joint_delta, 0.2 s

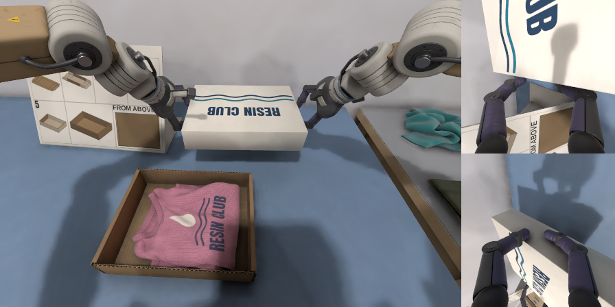R joints 116 33 -110 90 -49 -5 -36, 601 -194 923, 59 26 -76, -79 0 -62, 23, tips 0 -22 144, 0 17 144. L joints 114 23 -106 87 -53 -9 150, 599 126 925, 60 -25 -76, -78 1 -62, 41, tips 0 30 146, 0 -28 146. Torso joints 375. Base. Head 0 45. Camera 118 0 1245, 70 0 -71, 0 -100 0

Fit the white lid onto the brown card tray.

R501499501502501501499504t500498501i500504501 L499499501500503500501499t500499500i500498500 B499501499
